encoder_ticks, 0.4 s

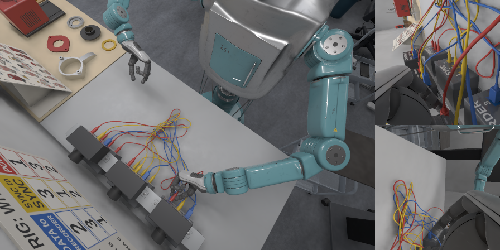R joints 19 85 -19 126 119 -42 -108, 428 -254 204, 65 24 -72, -35 94 0, 13, tips 15 27 124, 15 67 125, 6 43 74. L joints 70 40 -72 83 81 -24 -83, 669 141 141, 82 -5 -57, 7 100 1, 0, tips 16 -36 124, 16 -56 126, 7 -45 63. Torso joints 265. Base. Camera 658 155 809, -31 -20 -93, -63 78 4
2265,3012,1831,3477,3401,1573,822,13,15,27,124,15,67,125,6,43,74,2842,2504,1229,2996,2974,1774,1105,0,16,-36,124,16,-56,126,7,-45,63,265,0,0,2048

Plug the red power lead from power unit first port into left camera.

2267,3009,1830,3475,3398,1570,824,13,15,27,124,15,66,125,6,44,74,2853,2493,1221,2990,2912,1767,1163,0,21,-69,108,23,-23,108,7,-45,62,265,0,0,2048
